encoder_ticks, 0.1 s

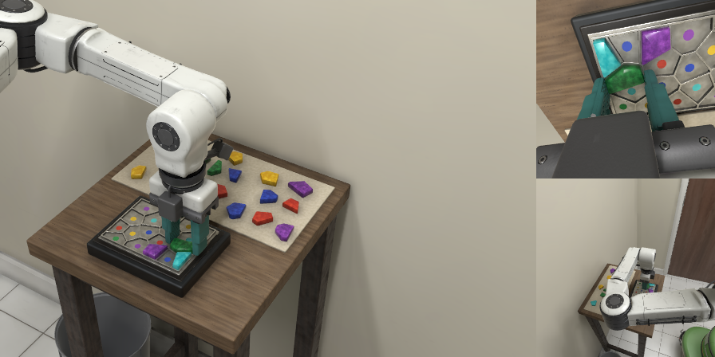R joints -5 88 98 118 -84 -84 90, 551 -295 50, 0 0 -100, 39 92 0, 42. Torso joints 393. Base. Camera -245 -476 836, 78 5 -63, 10 -99 4
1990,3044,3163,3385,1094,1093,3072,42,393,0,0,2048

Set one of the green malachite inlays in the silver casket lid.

1990,3044,3164,3385,1095,1093,3072,57,393,0,0,2048
